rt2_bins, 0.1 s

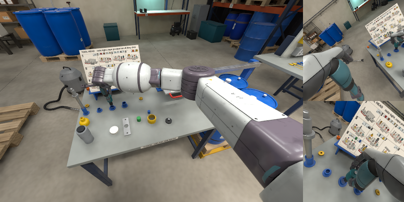R 866 127 119, -1 0 -100, 100 3 -1, 29, tips 21 32 153, 34 81 155, 9 81 154. L 635 544 433, 1 0 -100, -100 -1 -1, 119, tips 21 14 152, 30 -130 154, 6 -130 154. Base. Head -14 44. Camera 218 -20 647, 70 -18 -69, -24 -97 0

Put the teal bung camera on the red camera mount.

0 128 127 132 128 128 128 226 128 128 128 128 128 128 128 128 128 128 128 128 128 128 128 0 128 128 128 128 128 128 128 128 128 128 128 128 128 128
